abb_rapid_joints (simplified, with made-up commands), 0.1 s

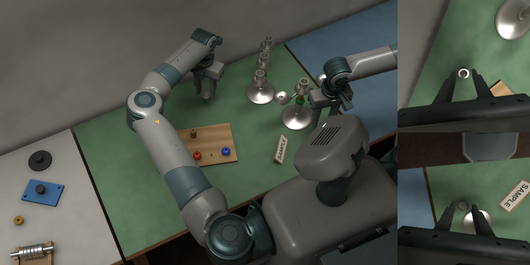R joints 101 58 -109 136 -93 79 -93, 432 -274 54, 0 0 -100, 18 98 0, 45. L joints 93 12 -99 69 96 -83 6, 712 39 54, 0 0 -100, -77 -64 0, 45. Torso joints 684. Base. Camera -280 407 1388, 53 -17 -83, -38 -92 -5
T_ROB_R: MoveAbsJ [101.5,58.4,-108.9,135.7,-92.6,79.1,-93.4], v10, fine, tool0;
T_ROB_R: g_MoveTo 44.7;
T_ROB_L: MoveAbsJ [92.8,12.5,-99.3,69.2,95.7,-82.7,6.2], v10, fine, tool0;
T_ROB_L: g_MoveTo 44.9;
Set_torso [683.7];
Set_base [0.0,0.0,0.0];

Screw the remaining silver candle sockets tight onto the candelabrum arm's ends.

T_ROB_R: MoveAbsJ [98.5,58.3,-110.0,135.4,-96.4,77.6,-92.9], v150, fine, tool0;
T_ROB_L: MoveAbsJ [90.9,12.4,-99.8,69.1,94.3,-81.1,6.3], v150, fine, tool0;
